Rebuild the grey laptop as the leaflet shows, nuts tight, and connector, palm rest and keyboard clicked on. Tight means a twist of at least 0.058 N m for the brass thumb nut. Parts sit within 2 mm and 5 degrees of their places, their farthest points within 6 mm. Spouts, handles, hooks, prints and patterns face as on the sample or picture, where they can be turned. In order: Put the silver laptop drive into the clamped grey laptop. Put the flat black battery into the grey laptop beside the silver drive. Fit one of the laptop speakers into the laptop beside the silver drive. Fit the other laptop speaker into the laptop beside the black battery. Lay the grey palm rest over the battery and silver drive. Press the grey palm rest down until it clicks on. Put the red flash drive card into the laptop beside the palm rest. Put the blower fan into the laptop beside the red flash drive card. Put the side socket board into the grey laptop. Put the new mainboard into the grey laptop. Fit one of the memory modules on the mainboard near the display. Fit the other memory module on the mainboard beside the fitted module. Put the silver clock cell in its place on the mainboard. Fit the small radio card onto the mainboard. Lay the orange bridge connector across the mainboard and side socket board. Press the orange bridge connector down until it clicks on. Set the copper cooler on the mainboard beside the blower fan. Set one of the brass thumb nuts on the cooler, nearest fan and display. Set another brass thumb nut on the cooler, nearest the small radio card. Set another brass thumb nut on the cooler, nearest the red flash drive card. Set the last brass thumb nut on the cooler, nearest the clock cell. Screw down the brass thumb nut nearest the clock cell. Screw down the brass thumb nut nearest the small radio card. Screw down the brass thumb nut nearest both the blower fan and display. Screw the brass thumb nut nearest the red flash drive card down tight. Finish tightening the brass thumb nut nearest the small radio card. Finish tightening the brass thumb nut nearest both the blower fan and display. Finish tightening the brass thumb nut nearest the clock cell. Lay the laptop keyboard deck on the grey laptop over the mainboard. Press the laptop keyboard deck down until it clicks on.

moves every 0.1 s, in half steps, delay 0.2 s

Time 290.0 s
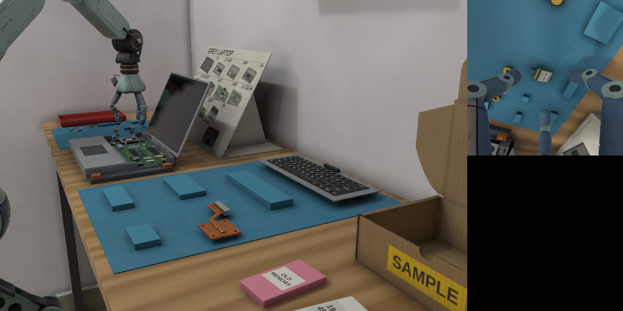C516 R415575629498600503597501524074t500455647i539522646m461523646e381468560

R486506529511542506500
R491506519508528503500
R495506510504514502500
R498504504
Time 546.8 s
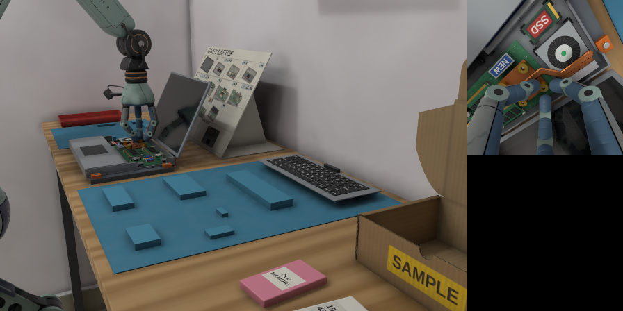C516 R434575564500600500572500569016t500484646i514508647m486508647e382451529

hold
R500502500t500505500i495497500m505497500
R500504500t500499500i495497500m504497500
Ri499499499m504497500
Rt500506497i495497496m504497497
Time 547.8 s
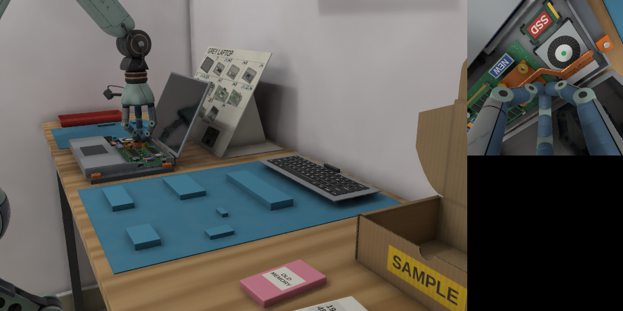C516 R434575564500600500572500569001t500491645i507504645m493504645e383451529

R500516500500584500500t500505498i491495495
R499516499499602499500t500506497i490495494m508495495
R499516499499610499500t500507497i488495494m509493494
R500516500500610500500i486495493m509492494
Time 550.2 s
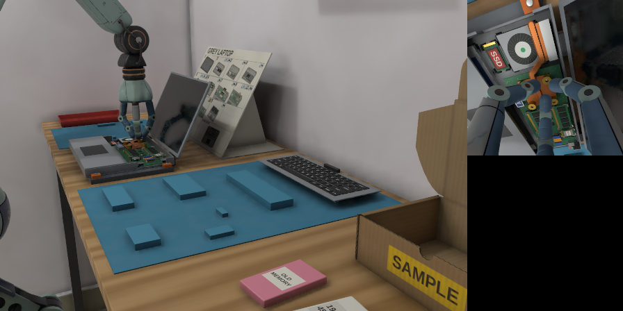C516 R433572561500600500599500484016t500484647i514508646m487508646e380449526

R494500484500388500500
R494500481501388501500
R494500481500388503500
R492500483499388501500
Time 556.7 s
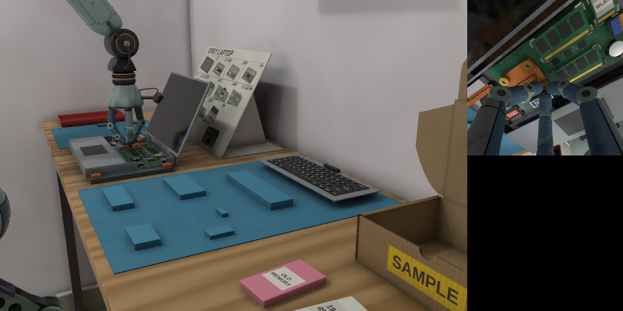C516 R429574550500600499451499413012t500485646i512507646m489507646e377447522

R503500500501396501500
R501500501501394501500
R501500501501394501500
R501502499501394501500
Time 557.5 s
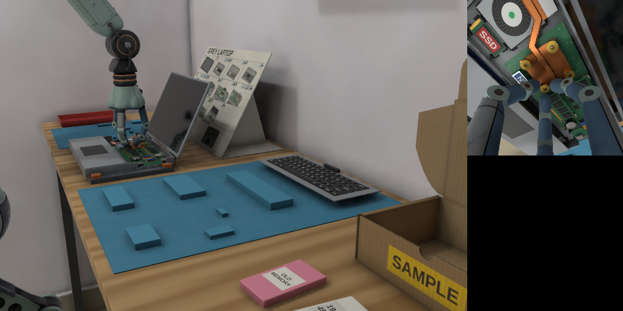C516 R429575549500600499588500452017t500484647i514508647m486508647e378447522

hold
hold
R500502500t500505500i495497500m504497500
R500504500
R500506500t500505500i495497500m505497500
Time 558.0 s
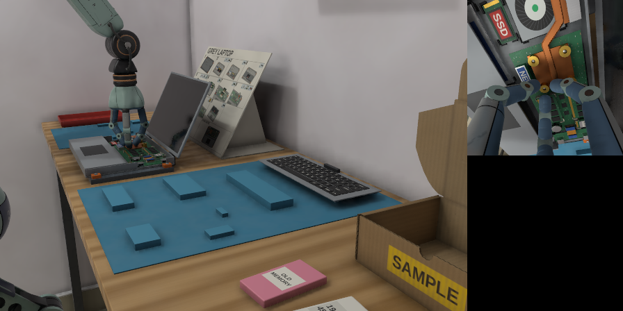C516 R429575549500600499592500461016t500484646i514508647m486508647e378447522

Rt500499500i495497500m501500500
Rt500504498i495497497m506497497
Rt500506497i492496495m508495495
R500502500501498501500i493496495
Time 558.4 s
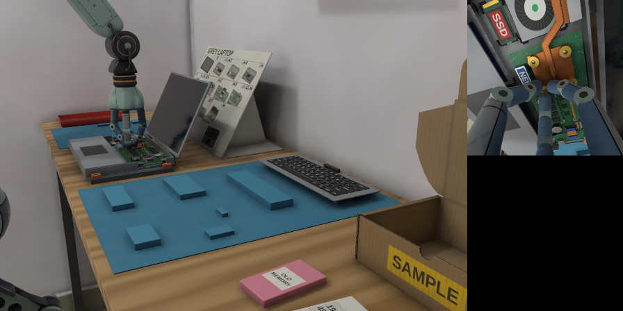C516 R429575550500600499592500461008t500488646i509505647m489506647e378447522

R500504500
R500508500500500500500i496497498m505497498
R499514501500508500500t500504498i495497497m506497497
R499514501500544500500t500505498i494497497m507497497
R499514499500584500500i493496496m508496496
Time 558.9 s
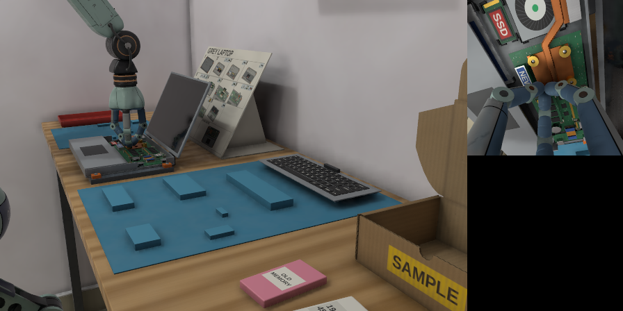C516 R430575549500600500592500461002t500490645i507504645m491504645e378447522

R497514500499604499500t500505497i491496495m509495495
R497514500497610500500t500505498i490496495m509493495
R497514500499608501500t500505498i489496494m509491494
R497514500500608500500t500506497i487496493m510491493
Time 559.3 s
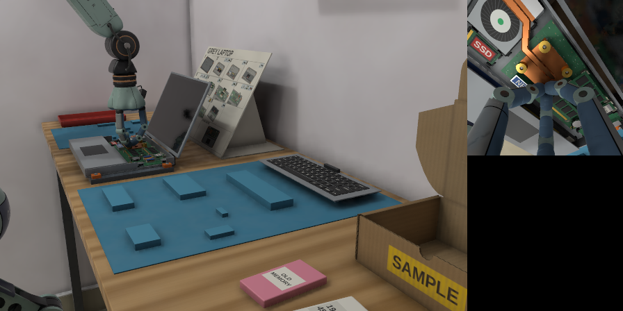C516 R429575549500600500552500415001t500493644i508502645m493507645e378447522

R497514500500608500500t500507496i486495492m511489492
R497514500500606500500i484495491
R497514500499608501500t500508496m511486491
R496514501499602501500t500509496i481495490m511485491
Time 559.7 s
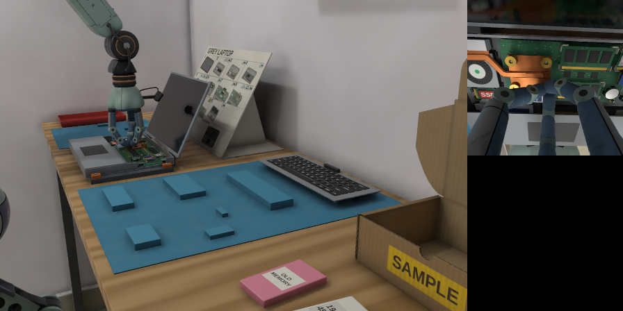C516 R429575549500600501476501403002t500493643i510500645m496510644e378447522

R497514500499564501500t500509495i480496489m510484490
R497512500499526501500t500509495i479496488m510483489
hold
hold
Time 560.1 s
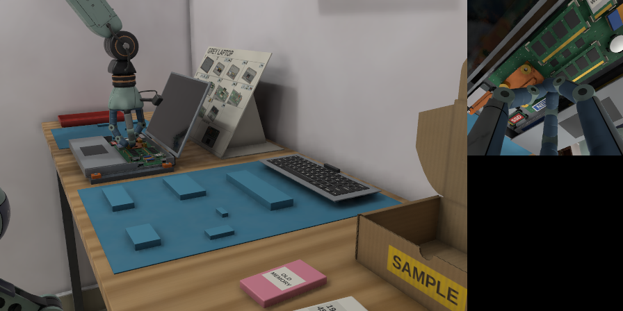C516 R429575550501600501427501432004t500494643i511498644m500512644e378447522

R497500500i480495489m509485490
R497490500t500505498i485498493m505488494
R497484500t500497501i495504498m495494499
R497482500499498501500t500490503i504509502m486500504
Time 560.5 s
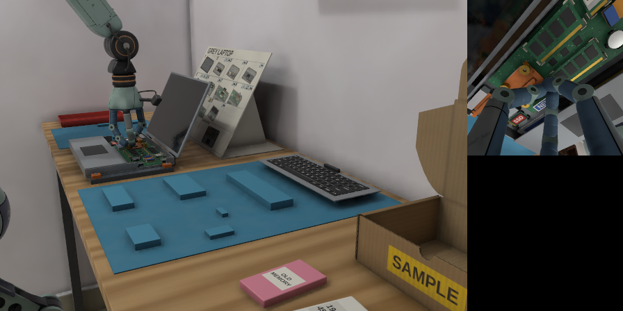C516 R429575549500600500426500433003t500493644i511497645m502510642e377447522

R497482500499486501500t500477503i516516502m474509505
R499480499500470500500t500468502i525520502m467514504
R497480497501446501500t500475500i522516500m474512501
R493484495501424501500i514509500
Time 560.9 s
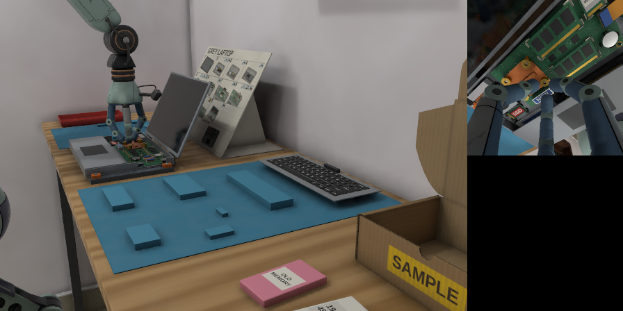C516 R429570549500600500434500425037t500471647i523512647m479514646e375445521

R492488497501404501500t500495500
R490490495501390501500
R490492495500386500500
R490492495500382500500
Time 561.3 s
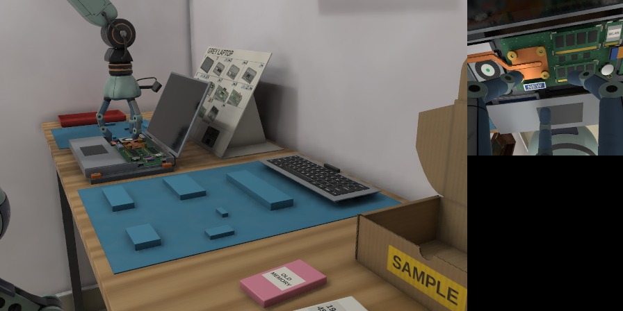C516 R427567549499600500496500400069t500457647i537521647m464521646e372444519

R490492495501384501500
R490492495501384501500
R490492495501382501500
R490490495501382501500
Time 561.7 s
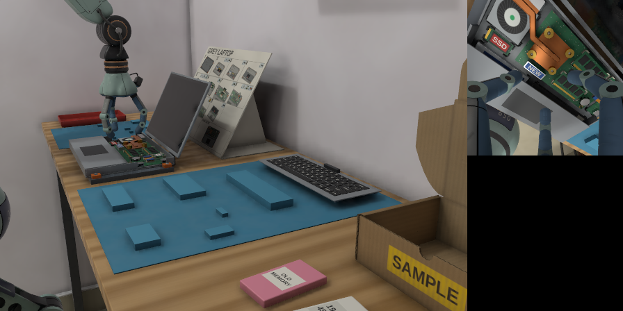C516 R425566547500600500575500434069t500457647i537521647m463521646e369443517

R490492495500386503500
R490492495500384503500
R490492495501386501500
R490492495501384501500
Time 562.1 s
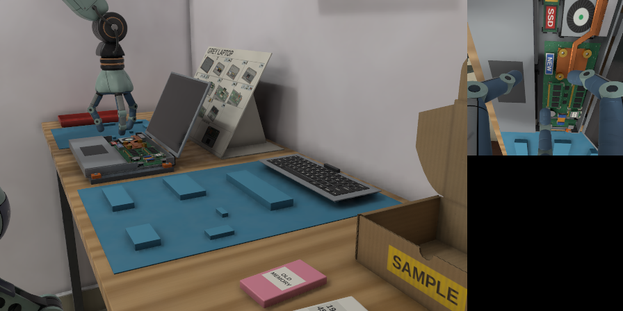C516 R422564546499600500599501516069t500457647i537521647m463521646e366442516

R490492495501382501500
R490492495501384501500
R490490495500384500500
R490490495500386500500
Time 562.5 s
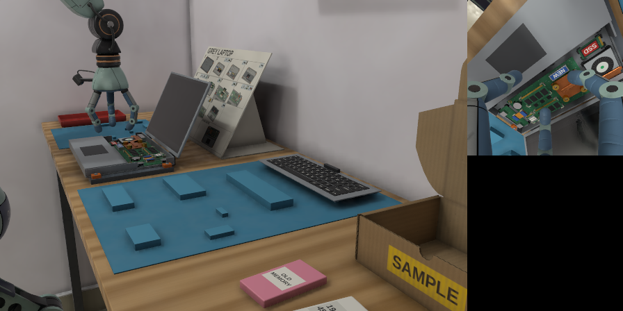C516 R420562545499600500550500586069t500457647i537521647m463521646e363441515

R492492497501396501500
R493494498501410501500
R494496497500436500500
R496498498500460500500
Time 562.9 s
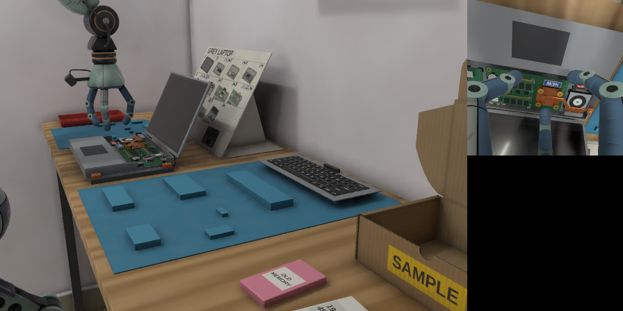C516 R418560545500600500475500597069t500457647i537521647m463521646e361440513

R499500499500482500500
R500500500500494500500
hold
hold
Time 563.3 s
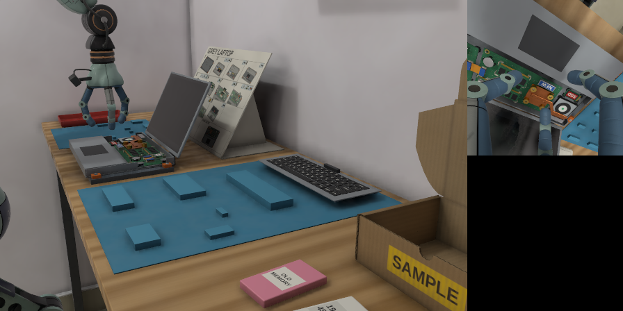C516 R418560544500600500457500590069t500457647i537521647m463521646e360440513

B500499500
B501495500
B502488500
B504482500
B505477499
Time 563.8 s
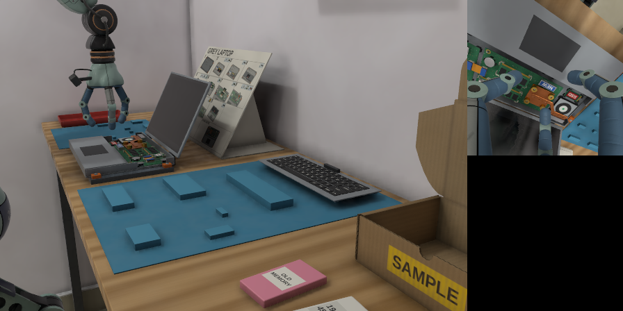C516 R419560543500600500458500591069t500457647i537521647m463521646e361440511

B506473499
B506470499
B506467500
B507466500
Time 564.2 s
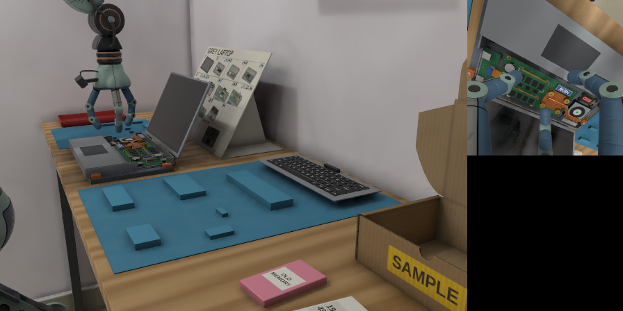C516 R427560533500600500458500591069t500457647i537521647m463521646e368440502

B507465499
B507466499
B507467499
B506469499
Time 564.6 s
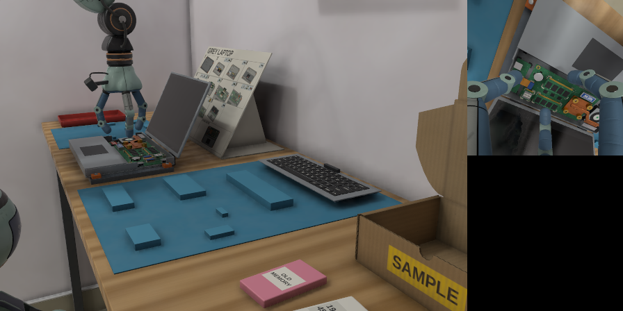C516 R436560521500600500458500591069t500457647i537521647m463521646e378440489

B505473499
B505478500
B504483500
B503488500
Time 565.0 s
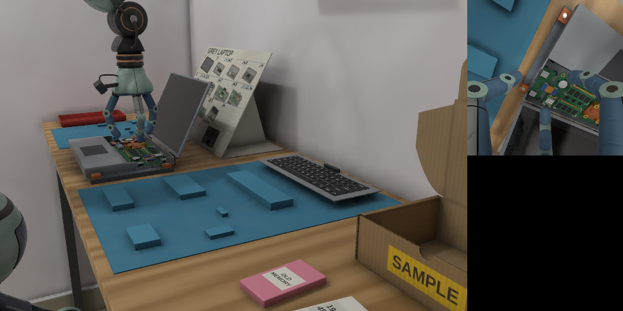C516 R443560510500600500458500591069t500457647i537521647m463521646e385440479

B501494500
hold
hold
hold
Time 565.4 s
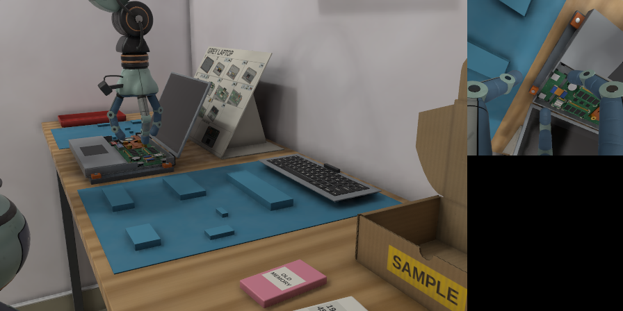C516 R445560508500600500458500591069t500457647i537521647m463521646e387440476

hold
hold
hold
hold
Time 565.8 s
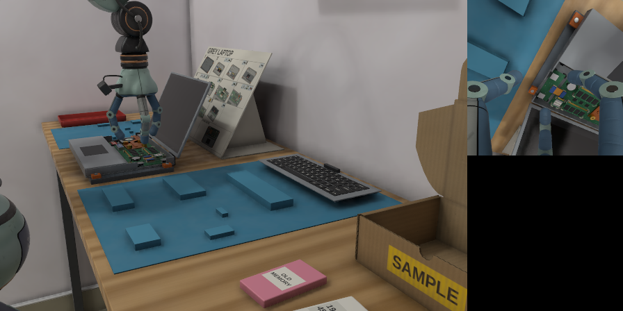C516 R445560508500600500458500591069t500457647i537521647m463521646e387440477

Rt500495501i505503501m495502501
Rt500477501i521512501m479512501
Rt500453493i541524494m459524494
Rt500447483i549528483m451529483
Rt500459480i538522480m461522481
Ri521512485
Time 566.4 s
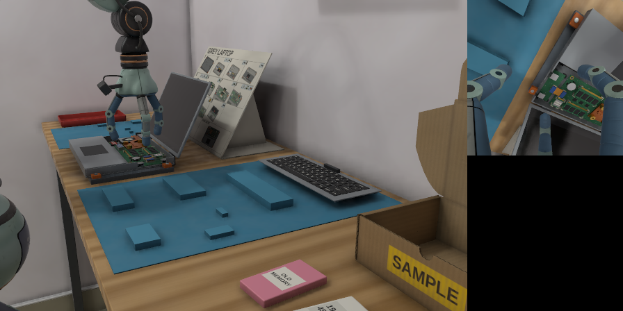C516 R445560508500600500458500591138t500422645i566538647m434538646e387440477

Rt500489492
hold
Rt500498498
hold
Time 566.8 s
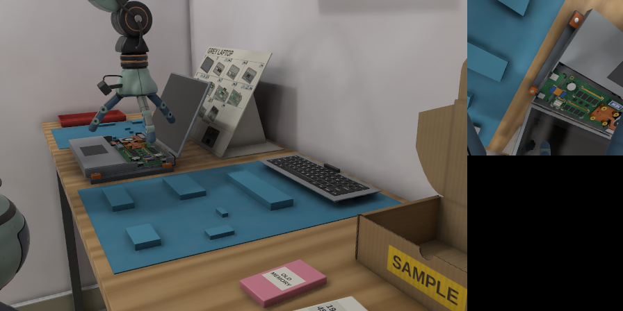C516 R445560508500600500458500591142t500392628i594554630m405555629e387440477

R506500495
R512502486t500501501i499499501m501500501
R524504473t500512510i489493509m512494508
R538504459499500499500
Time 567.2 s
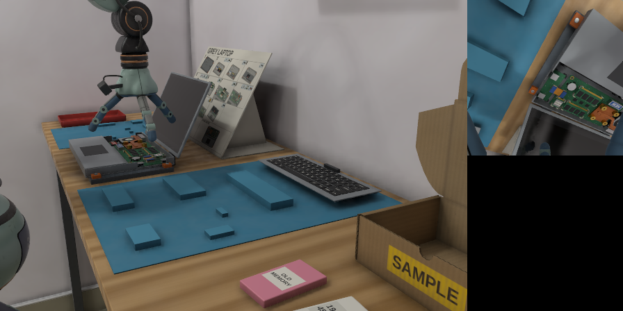C516 R446560507500600500458500591142t500391627i594554630m404555629e388440477

R552504444499500496500t500513509i490494507
R563506433t500515509i493497504m507496505
R568508426499500496500t500513508i489494507m511493508
R571508423i491495507m511494508
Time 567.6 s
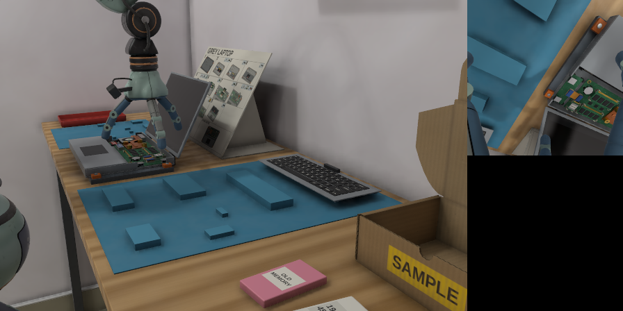C516 R455561497501600500458501591142t500405638i583547638m416549637e393441477

R569506425497500497500t500499499i496498502m503498502
R571506423497500497500t500505502i489494505m510494504
R573508435497500494500t500500501i498499501m502499501
R577508448t500501501i500500501m501499501
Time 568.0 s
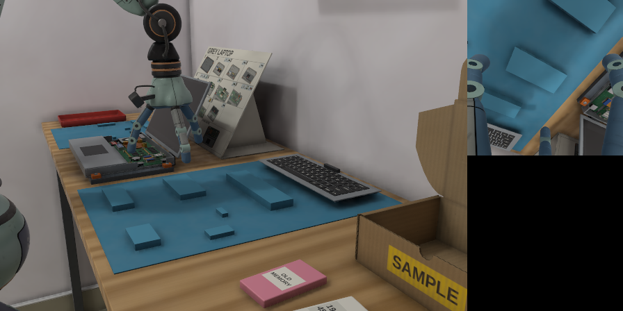C516 R471562480503600499458502591142t500414644i574543644m425543644e403445476

R583508466499500496500m498501500
R590508485497500494500t500501500
R595508502
R597506514499500496500
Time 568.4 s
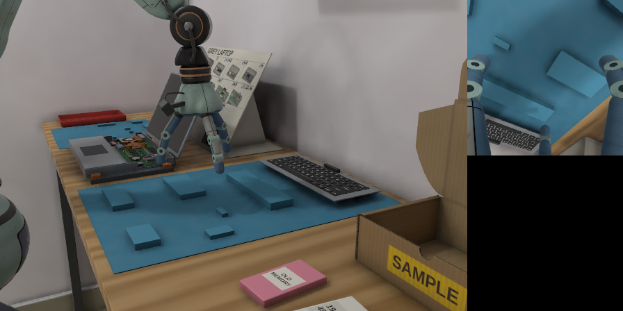C516 R489564470506600499458504591142t500416645i573542645m427542645e416451474

R601506521499500496500
R600508522499500496500
R601508524499498496500
R602508522497500494500
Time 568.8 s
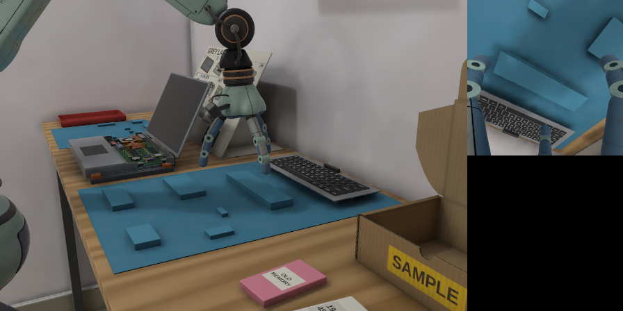C516 R510565473508600497458506591142t500416645i573542645m427542645e431462475

R600508522
R597508522500500494500
R587510517
R572510515499500496500
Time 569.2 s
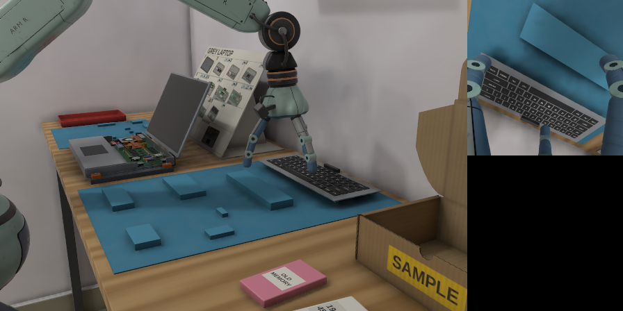C516 R532567477510599496458508591142t500416645i573542645m427542645e445479476

R551508510499500496500
R531506507
R514504503
R504502502
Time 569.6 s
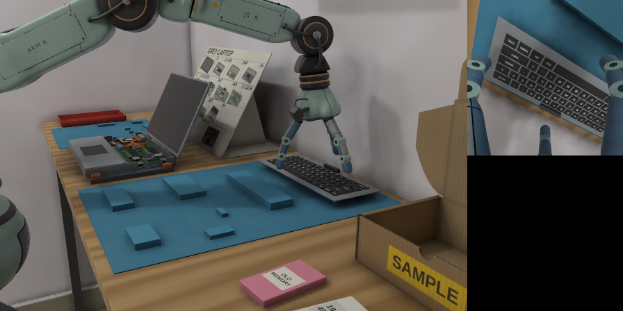C516 R546569480512599495458509590142t500416645i573542645m427542645e453493477

hold
hold
R500502500
R499506501
R499512501
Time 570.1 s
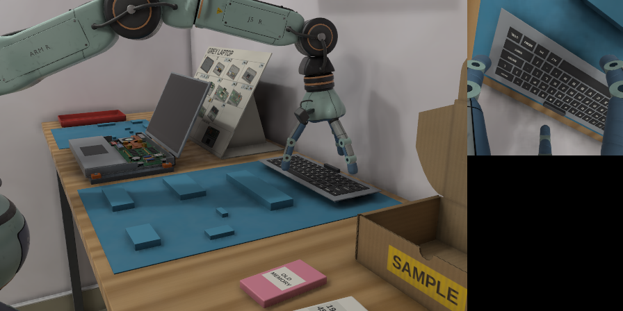C516 R547570481512599496458509590142t500416645i573542645m427542645e453494477

R498520504
R498528504
R498528504
R499522501
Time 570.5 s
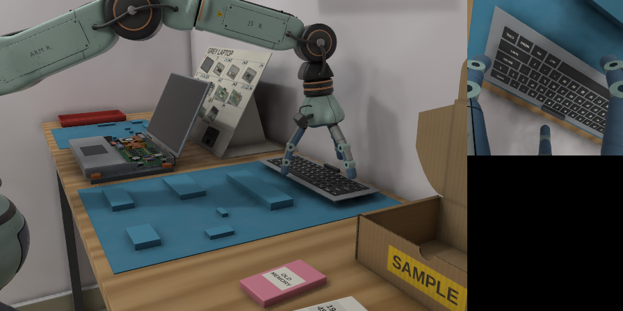C516 R547574481512599496458509590142t500416645i573542645m427542645e454494478

R500516500
R500510500
hold
hold
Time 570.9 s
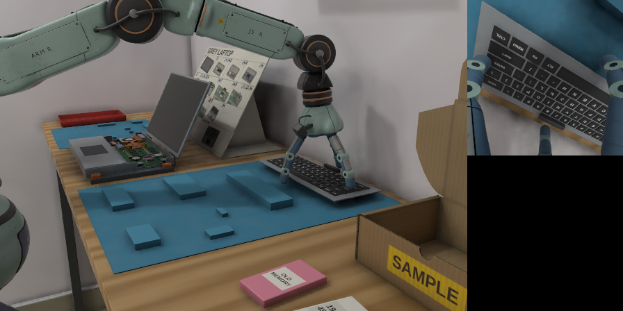C516 R547578481512599496458509590142t500416645i573542645m427542645e454496478

hold
Rt500508501i495497501m504498501
hold
Rm504498501
Rt500503500i495497500m505497500
Rt500503500m505497500
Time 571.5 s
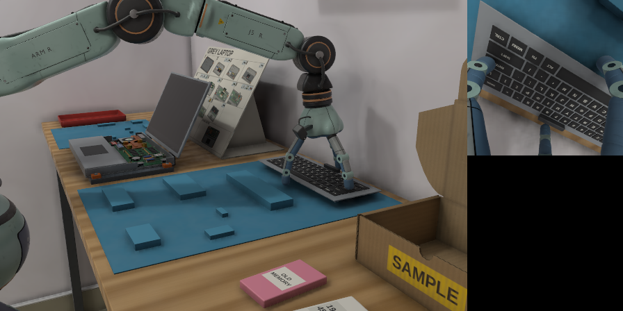C516 R546578481512599496458509590140t500424646i568539647m431540646e454495478

Ri496497500m504497500
Rt500502500i496497500m504497500
Rt500502500i496498500m505497500
Rt500503500i500501500m501500500
Rt500503500
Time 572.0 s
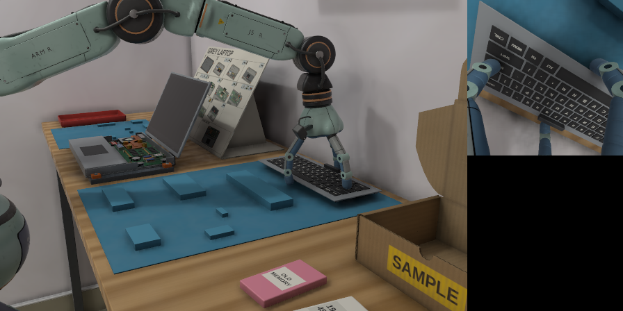C516 R546578481512599496458509590128t500428647i563535646m437536646e454495478

Rt500503500
Rt500503500
Ri499500500
Rt500502500
hold
Rt500499500i496498501m505498501
Rt500503501i490494502m511494502
Rt500509502i483490503m518490503
Rt500512502i479489503m521489503
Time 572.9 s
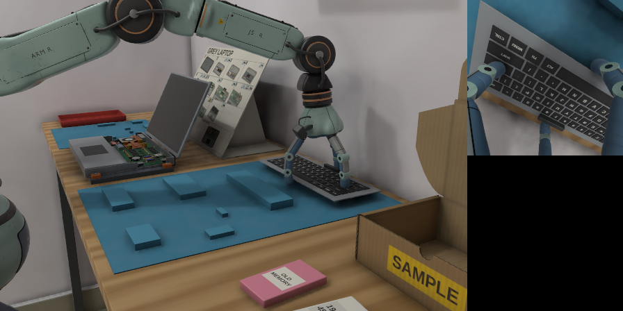C516 R547578481512599496458509590125t500433647i563536646m437536646e454495478

Rm520490502
Rt500508500
hold
R500500497
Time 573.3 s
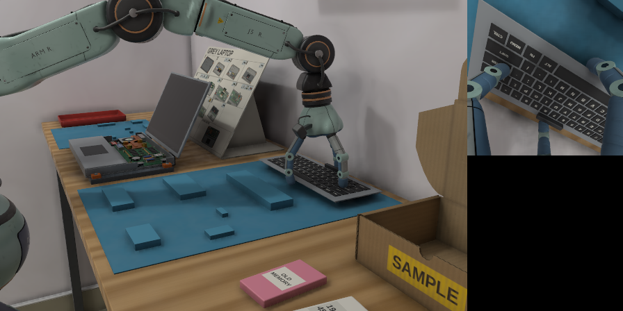C516 R546578482513599495458510590116t500440648i561532647m439532647e454495478

R500498497
R501492499
R500484500
R499482501
